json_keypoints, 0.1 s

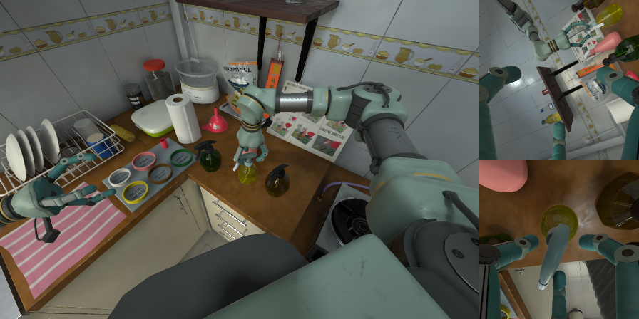R 513 -239 160, 5 -1 -100, -99 16 -5, 58, tips 0 -37 146, 32 18 147, -32 18 146. L 472 199 299, 9 -100 0, 0 0 -100, 102, tips 0 59 146, 52 -30 146, -52 -29 146. Base. Head -22 49. Camera 99 -29 673, 61 -25 -75, -38 -92 0
{"right": {"points": [507.0, -237.6, 279.9, 551.6, -245.1, 162.2, 475.2, -232.5, 158.0], "thumb": [0.0, -37.3, 146.4], "index": [31.6, 18.1, 146.5], "middle": [-31.7, 18.4, 146.4]}, "left": {"points": [461.1, 318.4, 299.2, 471.7, 198.7, 238.2, 472.0, 199.0, 360.6], "thumb": [0.0, 58.8, 146.4], "index": [51.6, -29.6, 146.2], "middle": [-51.6, -29.4, 146.5]}, "base": [0.0, 0.0, 0.000], "head": [-0.390, 0.850]}

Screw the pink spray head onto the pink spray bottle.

{"right": {"points": [509.5, -251.0, 326.8, 554.0, -258.5, 208.9, 477.1, -245.9, 204.9], "thumb": [0.0, -37.8, 146.4], "index": [31.3, 18.7, 146.0], "middle": [-31.8, 18.6, 146.4]}, "left": {"points": [461.0, 318.6, 299.2, 471.6, 199.0, 238.2, 471.9, 199.2, 360.5], "thumb": [0.0, 59.0, 146.4], "index": [52.1, -30.1, 146.3], "middle": [-51.2, -29.3, 146.5]}, "base": [0.1, 0.0, 0.001]}
